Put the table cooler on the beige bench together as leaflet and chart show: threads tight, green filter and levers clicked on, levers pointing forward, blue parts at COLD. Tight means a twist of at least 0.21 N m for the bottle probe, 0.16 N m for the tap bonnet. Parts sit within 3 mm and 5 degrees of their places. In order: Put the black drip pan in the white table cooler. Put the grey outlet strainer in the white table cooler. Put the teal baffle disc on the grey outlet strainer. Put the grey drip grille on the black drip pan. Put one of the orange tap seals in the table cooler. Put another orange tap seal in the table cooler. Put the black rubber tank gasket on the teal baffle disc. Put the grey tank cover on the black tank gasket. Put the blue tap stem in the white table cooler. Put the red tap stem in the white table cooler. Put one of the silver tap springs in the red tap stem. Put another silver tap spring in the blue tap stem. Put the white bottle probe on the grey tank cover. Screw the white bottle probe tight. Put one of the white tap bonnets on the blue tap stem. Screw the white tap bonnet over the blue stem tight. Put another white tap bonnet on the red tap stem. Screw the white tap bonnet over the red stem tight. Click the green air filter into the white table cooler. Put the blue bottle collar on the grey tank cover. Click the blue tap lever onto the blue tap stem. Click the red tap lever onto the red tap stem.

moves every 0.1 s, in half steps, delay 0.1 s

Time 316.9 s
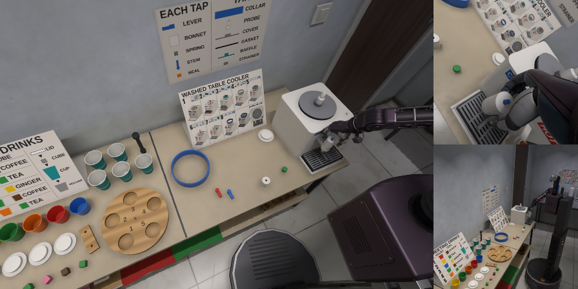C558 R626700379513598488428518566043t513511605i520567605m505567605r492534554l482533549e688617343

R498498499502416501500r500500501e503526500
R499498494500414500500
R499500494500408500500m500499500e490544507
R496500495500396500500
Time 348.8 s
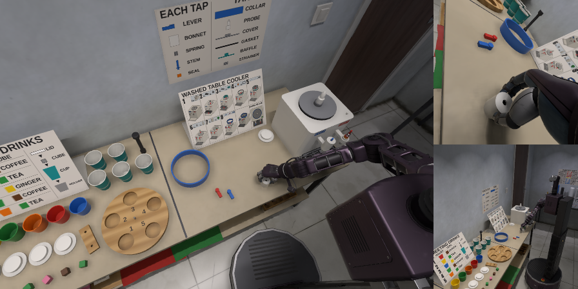C558 R562743352500600500407500536028t513518604i521559605m505559605r492533551l483533546e643666349

R498452499e507468520
R498428499r499501499l500501499
R498404499
R498386499
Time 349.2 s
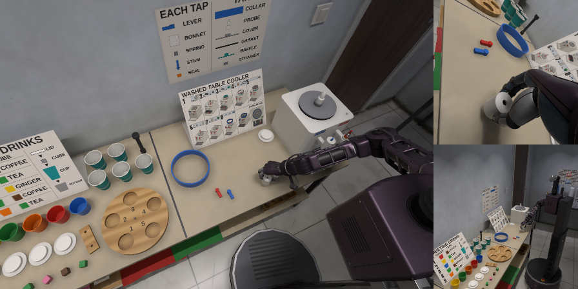C558 R562733352500600500407500536028t513518604i521559605m505559605r492534549l482533544e644660353

R498378499e510424536
R498376499r500501499l500501499
R497376498
R497384498
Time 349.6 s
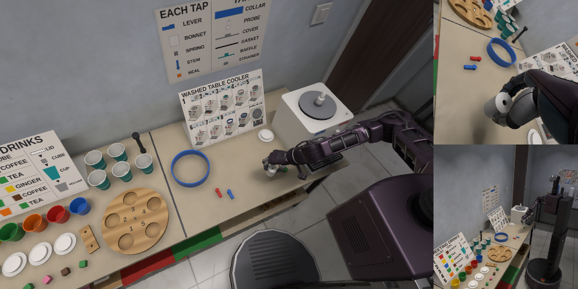C558 R562710352500600501407500536028t513518604i521559605m505559605r491534548l482534543e647646359

R497424498
R498468499
R498494499
hold
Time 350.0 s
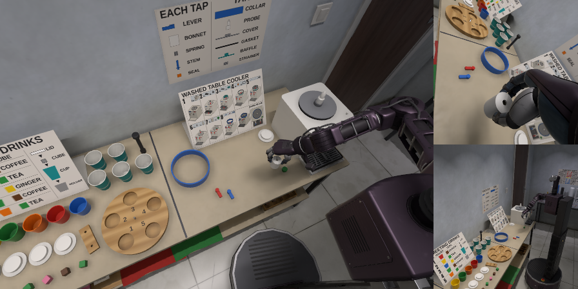C558 R562694352500600500407500536028t513518604i521559605m505559605r492535547l482535543e648636362

hold
hold
hold
R497500498
hold
R497500498
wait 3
B496493506
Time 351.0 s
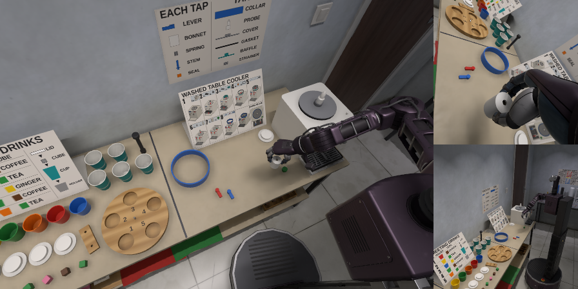C558 R562694352500600500407500536028t513518604i521559605m505559605r492535547l482535543e648636362

B489482516
B481470528
B476461536
B472454542
